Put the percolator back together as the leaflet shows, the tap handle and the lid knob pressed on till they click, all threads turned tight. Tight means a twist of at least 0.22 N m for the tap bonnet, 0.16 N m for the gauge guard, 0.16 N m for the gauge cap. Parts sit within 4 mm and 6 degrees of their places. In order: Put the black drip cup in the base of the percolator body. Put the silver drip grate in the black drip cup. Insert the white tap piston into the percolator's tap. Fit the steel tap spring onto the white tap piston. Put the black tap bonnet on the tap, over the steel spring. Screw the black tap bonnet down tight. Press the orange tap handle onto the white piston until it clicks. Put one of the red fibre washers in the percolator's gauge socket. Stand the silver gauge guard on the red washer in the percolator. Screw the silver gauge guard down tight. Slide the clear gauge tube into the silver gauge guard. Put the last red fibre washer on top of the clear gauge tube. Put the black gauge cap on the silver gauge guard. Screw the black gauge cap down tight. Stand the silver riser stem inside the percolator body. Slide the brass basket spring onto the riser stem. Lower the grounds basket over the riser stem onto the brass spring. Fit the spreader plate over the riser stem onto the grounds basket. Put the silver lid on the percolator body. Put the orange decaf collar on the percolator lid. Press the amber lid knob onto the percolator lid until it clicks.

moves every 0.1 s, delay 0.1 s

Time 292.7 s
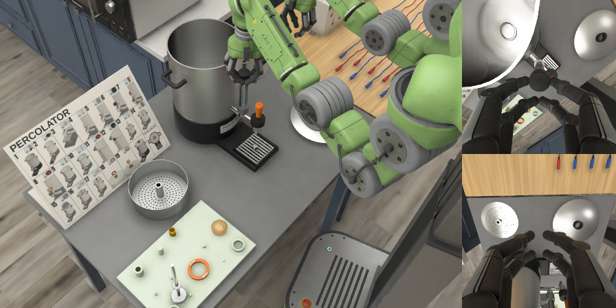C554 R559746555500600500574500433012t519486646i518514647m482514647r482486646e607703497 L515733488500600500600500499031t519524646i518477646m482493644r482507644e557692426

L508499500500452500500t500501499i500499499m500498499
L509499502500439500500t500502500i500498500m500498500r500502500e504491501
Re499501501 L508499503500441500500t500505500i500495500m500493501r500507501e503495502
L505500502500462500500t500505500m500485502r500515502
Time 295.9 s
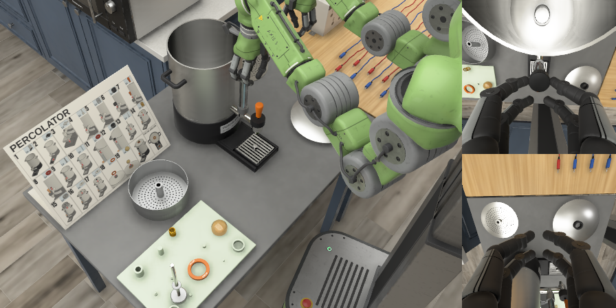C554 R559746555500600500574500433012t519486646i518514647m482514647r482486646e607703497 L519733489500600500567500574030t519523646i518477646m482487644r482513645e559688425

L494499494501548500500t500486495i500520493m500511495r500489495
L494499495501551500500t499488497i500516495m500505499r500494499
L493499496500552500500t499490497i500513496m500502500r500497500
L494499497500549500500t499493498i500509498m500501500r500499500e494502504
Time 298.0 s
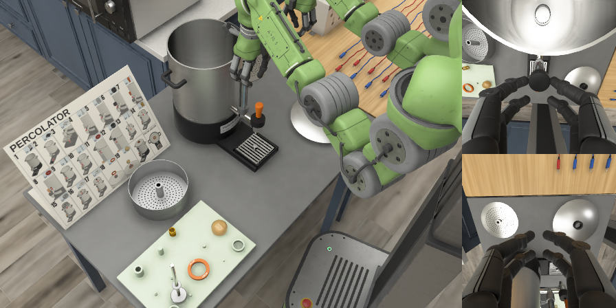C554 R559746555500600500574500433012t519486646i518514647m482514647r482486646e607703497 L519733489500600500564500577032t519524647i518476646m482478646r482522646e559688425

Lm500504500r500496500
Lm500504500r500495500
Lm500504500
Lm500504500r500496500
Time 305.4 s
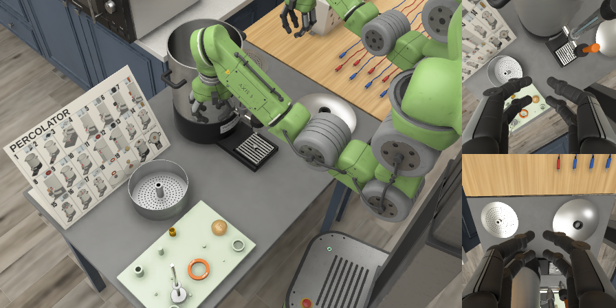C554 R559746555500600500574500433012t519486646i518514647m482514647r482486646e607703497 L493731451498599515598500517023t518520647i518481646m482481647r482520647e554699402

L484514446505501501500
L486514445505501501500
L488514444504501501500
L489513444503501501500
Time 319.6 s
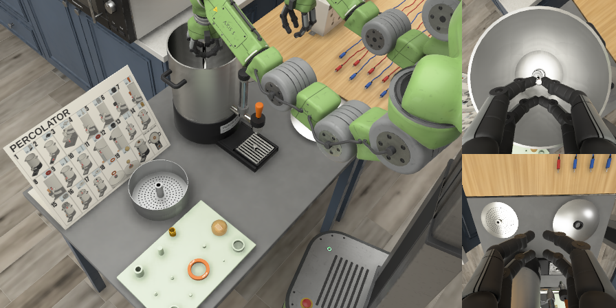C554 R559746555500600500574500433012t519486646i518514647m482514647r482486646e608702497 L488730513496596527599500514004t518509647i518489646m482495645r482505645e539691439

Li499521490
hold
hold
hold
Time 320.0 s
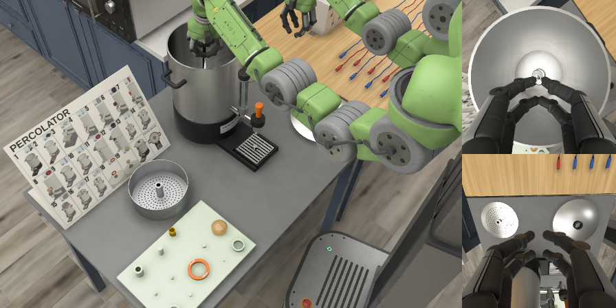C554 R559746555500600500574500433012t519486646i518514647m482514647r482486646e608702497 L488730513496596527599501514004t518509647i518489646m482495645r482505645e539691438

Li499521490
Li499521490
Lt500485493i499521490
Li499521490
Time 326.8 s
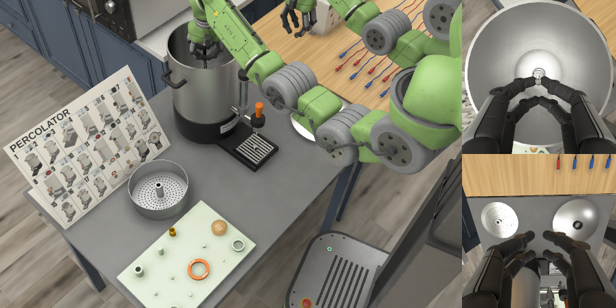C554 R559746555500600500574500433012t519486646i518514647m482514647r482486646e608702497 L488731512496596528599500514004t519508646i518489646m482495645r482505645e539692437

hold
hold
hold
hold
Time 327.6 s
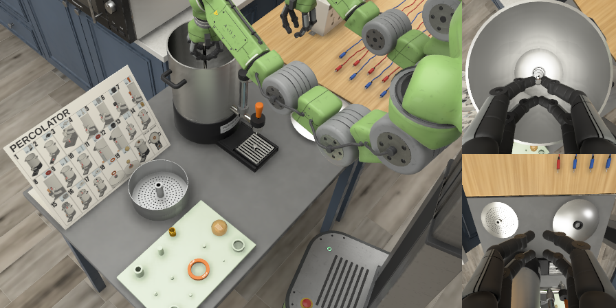C554 R559746555500600500574500433012t519486646i518514647m482514647r482486646e608702497 L488731511496596527599500514004t519508646i518488646m482495645r482505645e539692437

hold
hold
hold
hold
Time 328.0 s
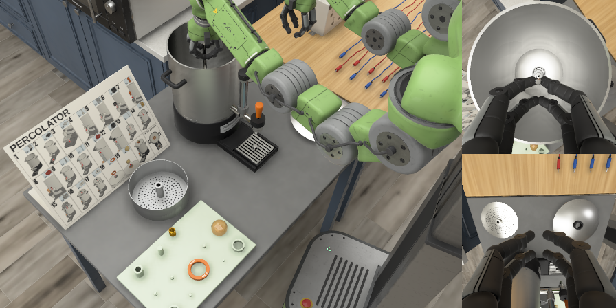C554 R559746555500600500574500433012t519486646i518514647m482514647r482486646e608702497 L488730512496596527599500514004t519508646i518488646m482495645r482505645e539691437

hold
L501498497
hold
hold
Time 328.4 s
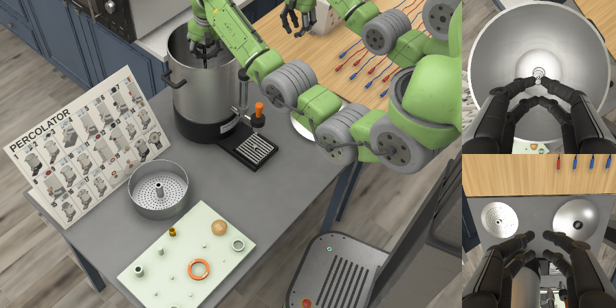C554 R559746555500600500574500433012t519486646i518514647m482514647r482486646e608702497 L488730511496596527599500514004t519508646i518488646m482495645r482505645e539691437

hold
hold
hold
hold
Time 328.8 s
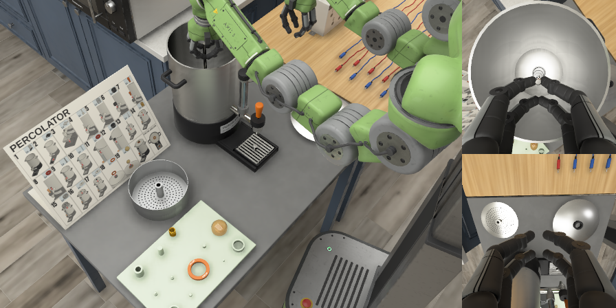C554 R559746555500600500574500433012t519486646i518514647m482514647r482486646e608702497 L488730511496596527599500514004t519508646i518488646m482495645r482505645e539691437

L501499499
L501500501
L501502502
L501503501
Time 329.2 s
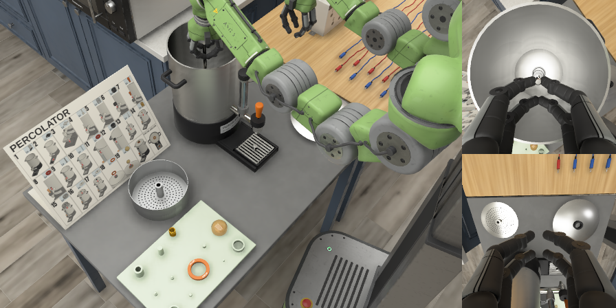C554 R559746555500600500574500433012t519486646i518514647m482514647r482486646e608702497 L488730512496596527599500514004t519508646i518488646m482495645r482505645e539691437

L501503500501500500500
L501504499
L501506498
L501508498
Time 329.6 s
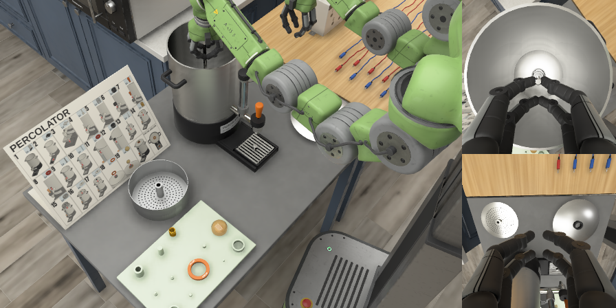C554 R559746555500600500574500433012t519486646i518514647m482514647r482486646e608702497 L488731513496596528599500514004t519508646i518488646m482495645r482505645e539691438

L500499498500500500500
hold
Li501521490
hold
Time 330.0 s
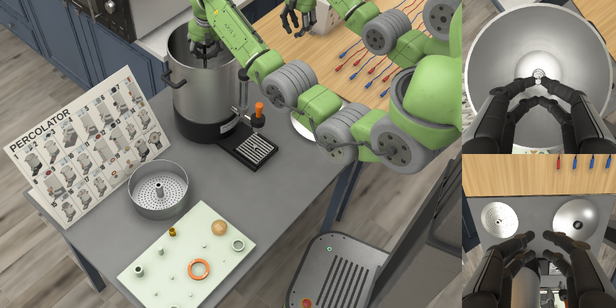C554 R559746555500600500574500433012t519486646i518514647m482514647r482486646e607702497 L488731513496596528599500514004t519508646i518488646m482495645r482505645e539691438

hold
hold
L502497497i501521490
L501495498t499485492i501521490
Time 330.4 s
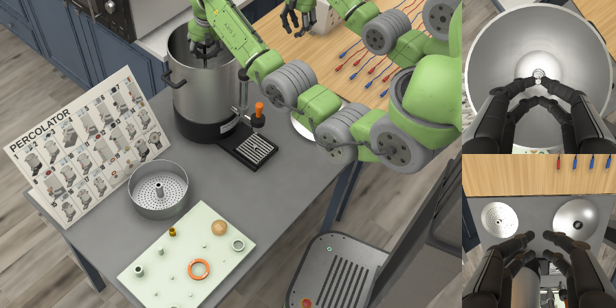C554 R559746555500600500574500433012t519486646i518514647m482514647r482486646e608702497 L488731513496596528599500514004t519508646i518488646m482495645r482505645e539691438

Li501521490
Li501521490
Lt500486493i501521490
L501498498500500500500i501521490
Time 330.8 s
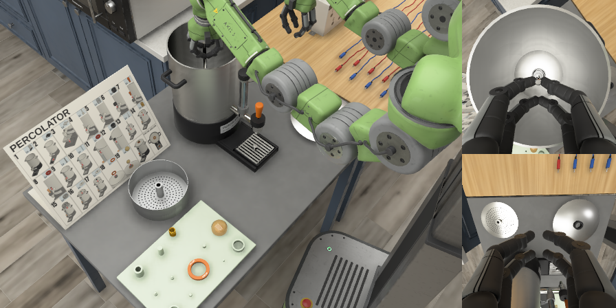C554 R559746555500600500574500433012t519486646i518514647m482514647r482486646e608702497 L488730513496596528599500514004t518508646i518488646m482495645r482505645e539691438

Li501521490
Li501521490
hold
hold
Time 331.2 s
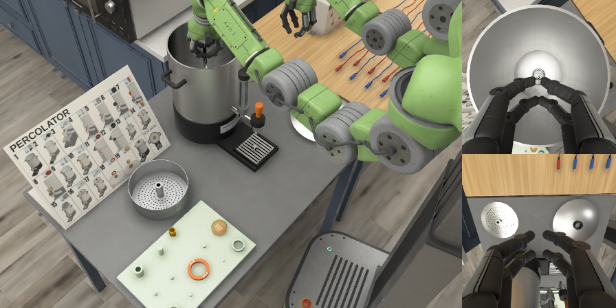C554 R559746555500600500574500433012t519486646i518514647m482514647r482486646e608702497 L488730513496596528599500514004t518508646i518488646m482495645r482505645e539690438

hold
hold
L501499498500500500500
L502500500
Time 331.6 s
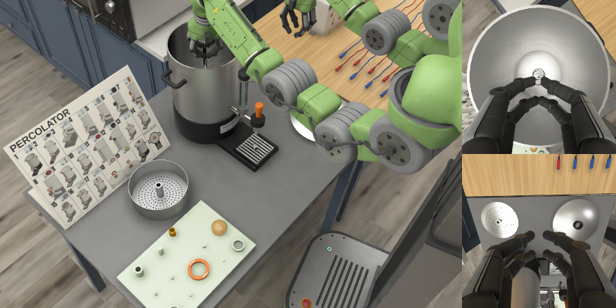C554 R559746555500600500574500433012t519486646i518514647m482514647r482486646e608702497 L488730513496596528599500514004t518508646i518488646m482495645r482505645e539690438

L502502501
L501503500
L501504499
L501505498
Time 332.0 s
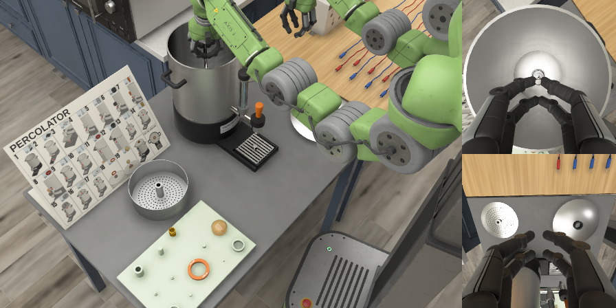C554 R559746555500600500574500433012t519486646i518514647m482514647r482486646e608702497 L488731514496596527599500514004t518508646i518488646m482495645r482505645e539690438

L501505498
L501505498
hold
L501500498500500500500
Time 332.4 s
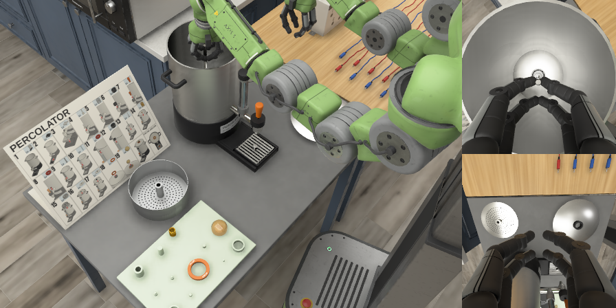C554 R559746555500600500574500433012t519486646i518514647m482514647r482486646e608702497 L489734514496596527599500514004t518508646i518488646m482495645r482505645e539692438

hold
hold
Lt500489495i500516493m500514493r500486493
L501499498t500496498i500506498m500505498r500495498
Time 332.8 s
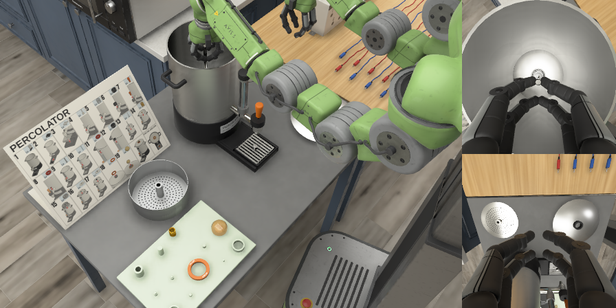C554 R559746555500600500574500433012t519486646i518514647m482514647r482486646e608702497 L489734514496596527599500514004t518508646i518488646m482495645r482505645e539692438

Lt500501500i500499500m500499500r500501500
Lt500501500i500499500m500499500r500501500
Lt500501500i500498500m500498500r500501500
Lt500502500i500498500m500498500r500502500
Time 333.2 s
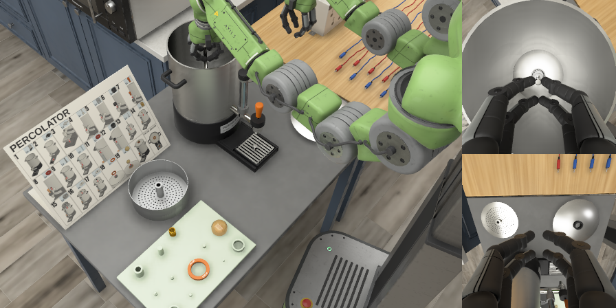C554 R559746555500600500574500433012t519486646i518514647m482514647r482486646e608702497 L489734514496596527599500514008t518510647i518486647m482493646r482507646e539692438

Lt500505500i500496500m500494500r500506500
Lm500494500r500507500
Li500499500m500494501r500506501
Li500501500r500504501
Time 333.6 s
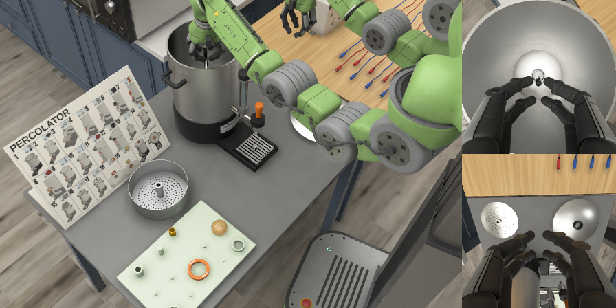C554 R559746555500600500574500433012t519486646i518514647m482514647r482486646e608702497 L489734514496596527599500514016t518515647i518483647m482487646r482513646e539692438

hold
hold
L501490498m500499500r500501500
L501480497
L499472492499500500500
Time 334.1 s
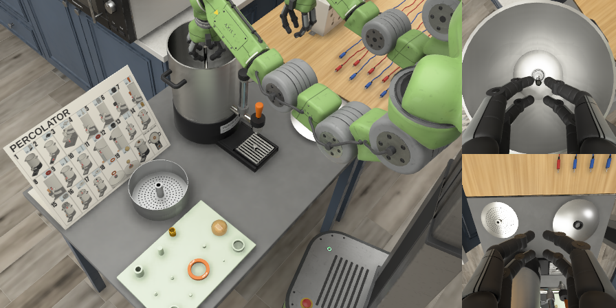C554 R559746555500600500574500433012t519486646i518514647m482514647r482486646e608702497 L489732514496596528599500514016t518515647i518484647m482484647r482515647e539691438

L498473484498501500500t500503500i500498500m500498500r500503500
L494474470497503500500t500507500i500494500m500493500r500507500
L491480457494505499500m500494500r500506500
L488488447491507498500
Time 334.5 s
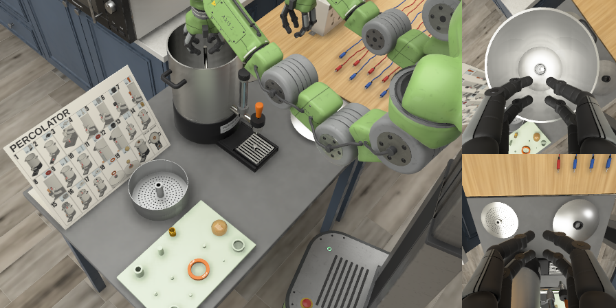C554 R559746555500600500574500433012t519486646i518514647m482514647r482486646e608702497 L487721506496597525599501511023t518520647i518481647m482481647r482520647e538686436

L487496444489508499500e491495483
Re499501501 L487506443488510499500e494498482
L487513445487511500500
L488519447487511500500
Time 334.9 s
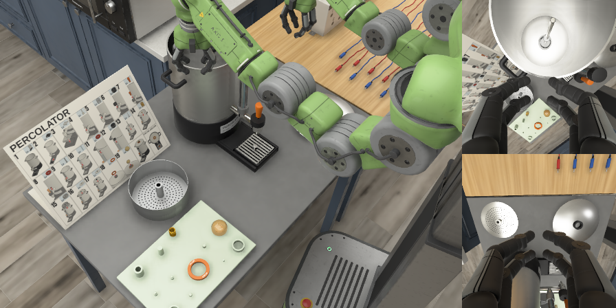C554 R559746555500600500574500433012t519486646i518514647m482514647r482486646e608702497 L482721483500599511600501499028t518522647i518478647m482478647r482522647e536685428

L488525448487512500500
L489529449488512501500
L489531451489512502500
L489534452490512502500
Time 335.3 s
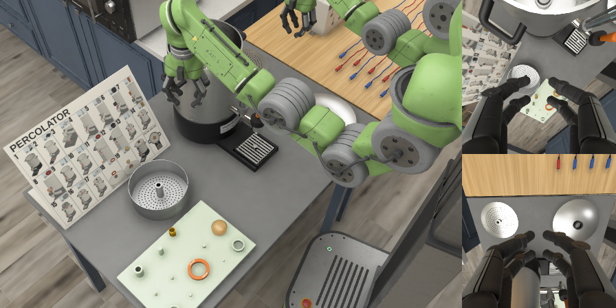C554 R559746555500600500574500433012t519486646i518514647m482514647r482486646e608702497 L477731463498600495598501482028t518522647i518478647m482478647r482522647e536690421

L490534454491512502500
L490536455491511502500
L491537456493510502500
L491538457494509502500
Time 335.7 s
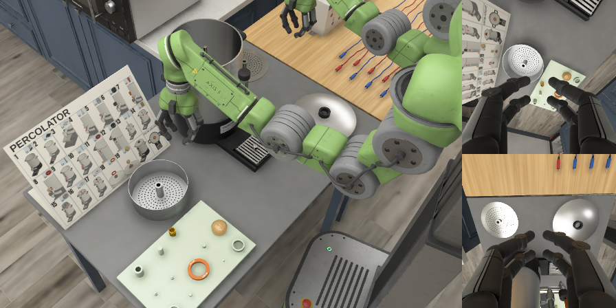C554 R559746555500600500574500433012t519486646i518514647m482514647r482486646e608702497 L472745444494598483594500466028t518522647i518478647m482478647r482522647e537703414

L491538457495509502500
L491538458496508502500
L492539458497507502500
L492540459497507502500
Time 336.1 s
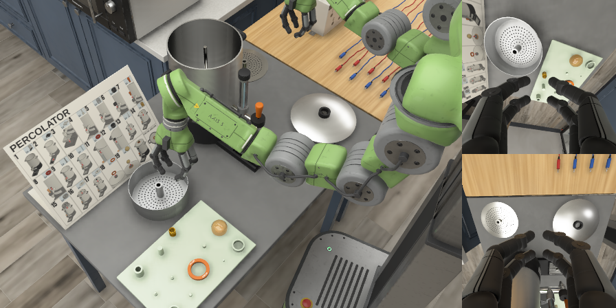C554 R559746555500600500574500433012t519486646i518514647m482514647r482486646e607702497 L468761427490597478590499455028t518522647i518478647m482478647r482522647e540717406

L492540461498506502500
L493542463498505502500
L493544465499504502500
L495543472
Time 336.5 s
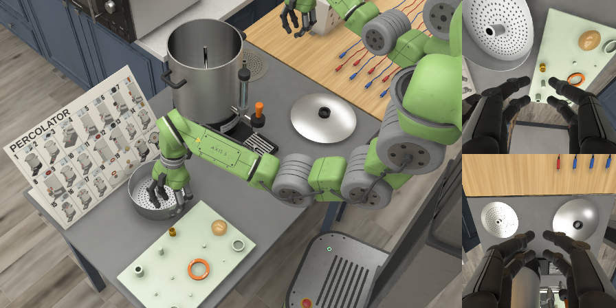C554 R559746555500600500574500433012t519486646i518514647m482514647r482486646e607702497 L464779411486596476586499448028t518522647i518478647m482478647r482522647e544727399

L497540479
L498532489
L499523495
L500511499
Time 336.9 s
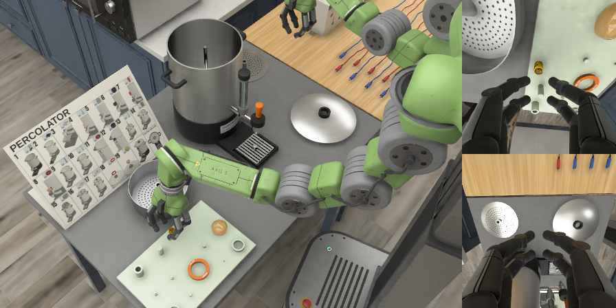C554 R559746555500600500574500433012t519486646i518514647m482514647r482486646e607702497 L463794404486596476585500447028t518522647i518478647m482478647r482522647e545731395

hold
hold
hold
hold
hold
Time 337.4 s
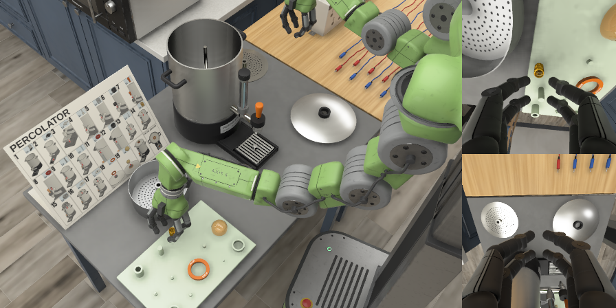C554 R559746555500600500574500433012t519486646i518514647m482514647r482486646e607702497 L463796404485596476585500447028t518522647i518478647m482478647r482522647e545732394

L501500501
hold
L501500501
hold
hold
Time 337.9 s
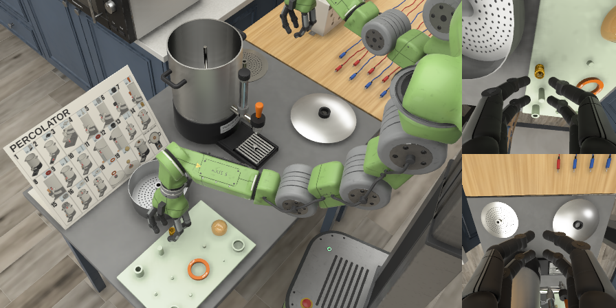C554 R559746555500600500574500433012t519486646i518514647m482514647r482486646e607702497 L463796404485596476585500447028t518522647i518478647m482478647r482522647e545731395

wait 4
L500505498
L500510498500501499500
L501512498
L500510499
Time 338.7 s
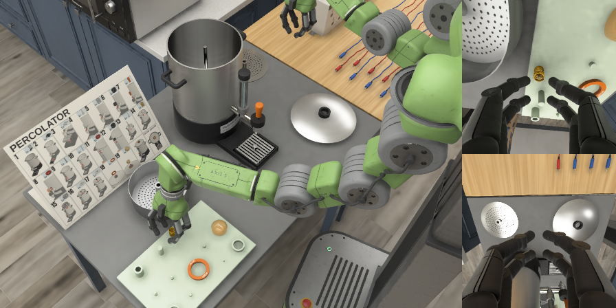C554 R559746555500600500574500433012t519486646i518514647m482514647r482486646e607702497 L462799404486596476585499447028t518522647i518478647m482478647r482522647e545731395

hold
hold
L501499500
hold
Lt500497500i500503500m500503500r500497500
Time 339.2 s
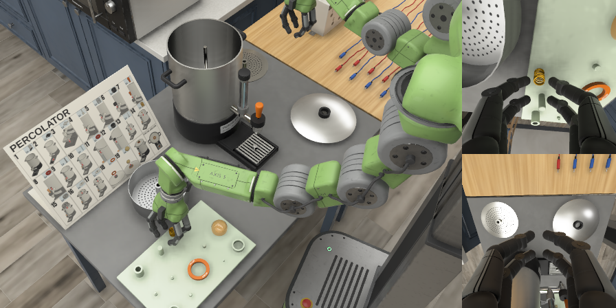C554 R559746555500600500574500433012t519486646i518514647m482514647r482486646e607702497 L462801404486596476585499447028t518522647i518478647m482478647r482522647e544732395

Lt500495500i500506500m500505500r500495500
Lt500495500m500505500r500495500
Lt500495500i500506500m500505500r500495500
Lt500495500i500506500m500505500r500495500
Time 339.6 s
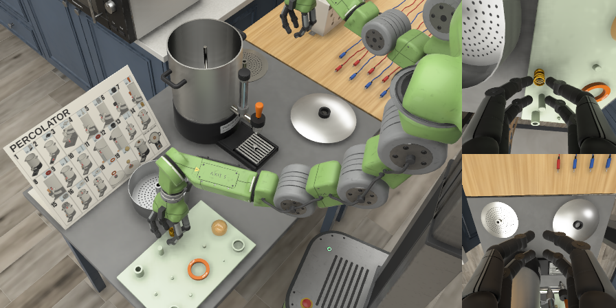C554 R559746555500600500574500433012t519486646i518514647m482514647r482486646e607702497 L462801404486596476585499447018t518517647i518483647m482482647r482518647e544732395

Lt500499500i500501500m500505500r500495500
Lm500505500r500494500
Lt500500499m500505500r500494500
Lm500505500r500494500
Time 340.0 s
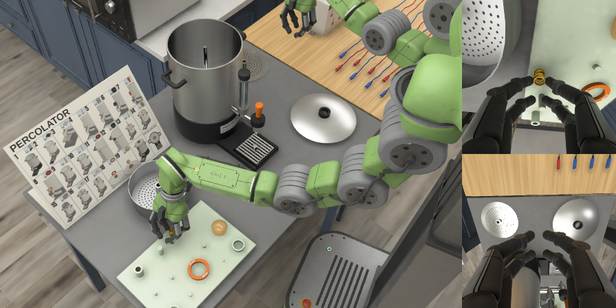C554 R559746555500600500574500433012t519486646i518514647m482514647r482486646e607702497 L462801404486596476585499447017t518517647i518483647m482488647r482512647e544732395

Lm500505500r500494500
Lm500505500r500495500
Lt500497499i500505498m500503498r500497498
Lt500494498i500511496m500507496r500492496
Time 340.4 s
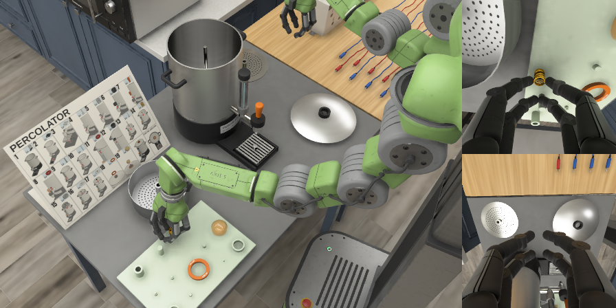C554 R559746555500600500574500433012t519486646i518514647m482514647r482486646e607702497 L462801404486596476585499447017t518517647i518484647m482493647r482506647e544732395

Lt500491496i500515494m500512493r500488493
Lt500490497r500488494
hold
Lm500511495
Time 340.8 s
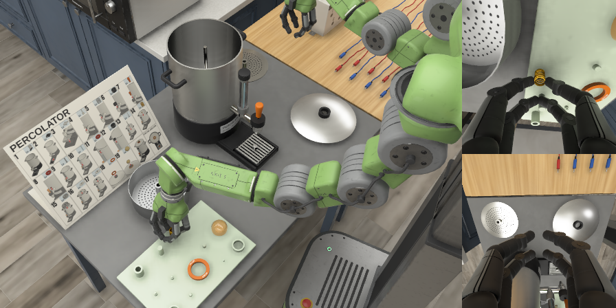C554 R559746555500600500574500433012t519486646i518514647m482514647r482486646e607702497 L462801404486596476585499447014t518516646i518486646m482494645r482505646e544732395

hold
Lt500491496
L501498499
L501490500
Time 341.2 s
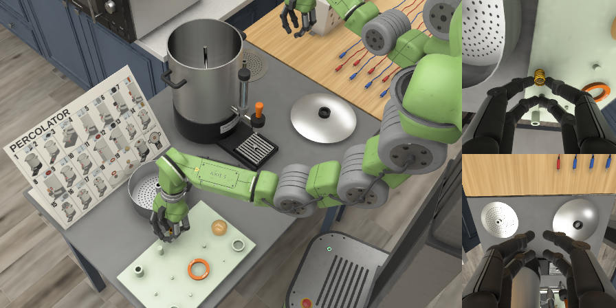C554 R559746555500600500574500433012t519486646i518514647m482514647r482486646e607702497 L462801404486596476585499447014t518515646i518486646m482494645r482505646e544732395

L501479501
L501466506500501500500
L500458512500502500500
L500454521500505500500
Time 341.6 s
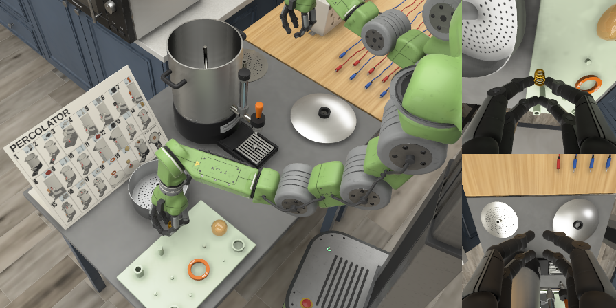C554 R559746555500600500574500433012t519486646i518514647m482514647r482486646e607702497 L462792405485596477584500446014t518515646i518486646m482494645r482505646e545731395

L499452529500507500500
L500453535500510499500
L500456538500512499500
L500458540500513499500
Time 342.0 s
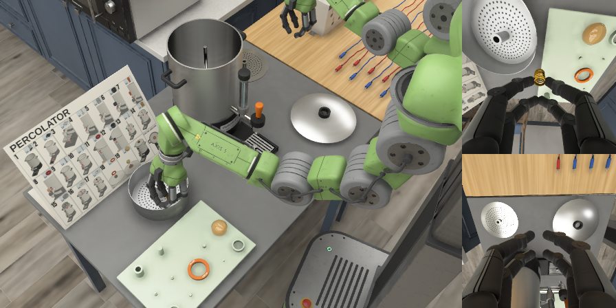C554 R559746555500600500574500433012t519486646i518514647m482514647r482486646e607702497 L462773417483596479577500437014t518515646i518486646m482494645r482505646e543726399

L501458540500515500500
L502459541501517500500
L503461540501518500500
L504462539500519499500
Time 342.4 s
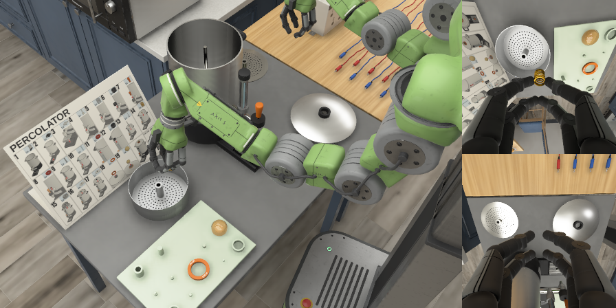C554 R559746555500600500574500433012t519486646i518514647m482514647r482486646e607702497 L462756435478596483561500421014t518515646i518486646m482494645r482505646e540719407

L504464537500519499500
L504466536500520500500
L505468535501520500500
L507470534501520500500e495486518
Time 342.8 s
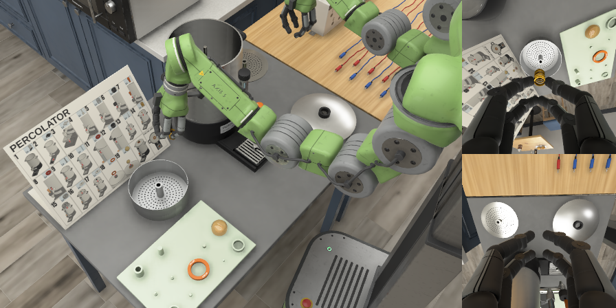C554 R559746555500600500574500433012t519486646i518514647m482514647r482486646e607702497 L463742451475596489537500407014t518515646i518486646m482494645r482505646e538711415

Re499500501 L507471532500519500500e494486518
L507473532500519500500
L507474533501520500500
L508475532501520500500
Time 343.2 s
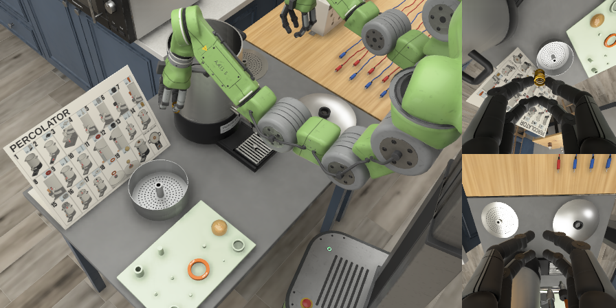C554 R559746555500600500574500433012t519486646i518514647m482514647r482486646e608702497 L466731465473596497511500401014t518515646i518486646m482494645r482505646e536705422

L509476532501520500500
L510477533500519500500
L510479534500519500500
L511480536501520500500
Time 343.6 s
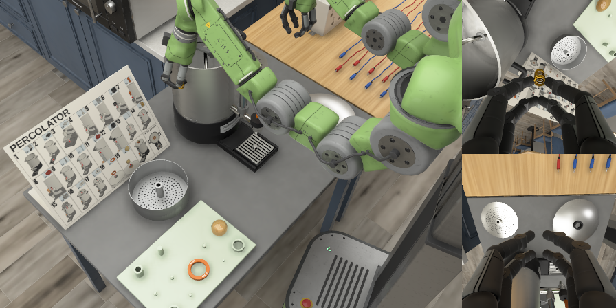C554 R559746555500600500574500433012t519486646i518514647m482514647r482486646e608702497 L469721479473596504483500402014t518515646i518486646m482494645r482505646e536698428

L513483537501520500500
L516485540501520500500
L518487543501519500500
L520491546501519500500
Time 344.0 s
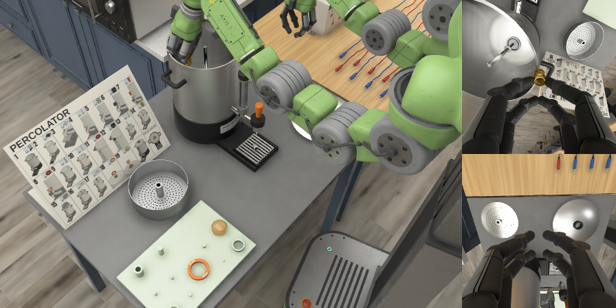C554 R559746555500600500574500433012t519486646i518514647m482514647r482486646e608702497 L474715496476596512456500410014t518515646i518486646m482494645r482505646e536690436

L521494547501517501500
L520499543501514501500
L518502535501511500500
L513505523501507500500
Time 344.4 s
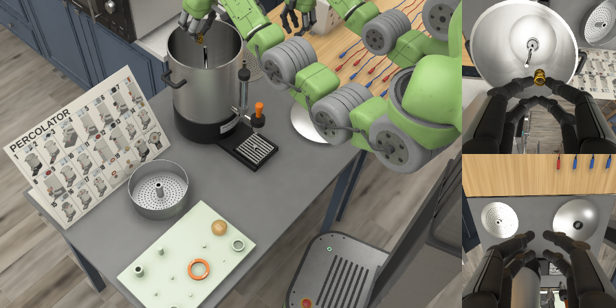C554 R559746555500600500574500433012t519486646i518514647m482514647r482486646e608702497 L482714515479596517437500423014t518515646i518486646m482494645r482505646e538681445

L508506512
L503505503
hold
hold
